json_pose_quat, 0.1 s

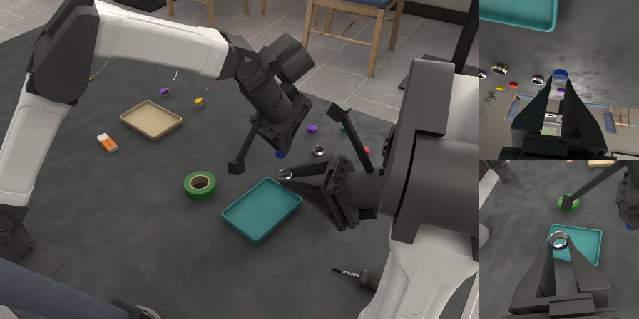R 300 -111 118, -6 87 -48, 100 6 -2, 23. L 445 -44 40, 50 -21 -84, 37 93 -1, 20. Camera -143 -254 580, 66 34 -67, 43 -90 -4
{"right": {"position": [0.300, -0.111, 0.118], "rotation": [0.377, -0.595, -0.622, -0.342], "gripper": 0.023}, "left": {"position": [0.445, -0.044, 0.040], "rotation": [0.277, 0.181, 0.942, -0.060], "gripper": 0.020}}

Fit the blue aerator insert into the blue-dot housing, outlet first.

{"right": {"gripper": 0.013}, "left": {"position": [0.424, -0.051, 0.076], "rotation": [0.279, 0.139, 0.948, -0.065], "gripper": 0.015}}
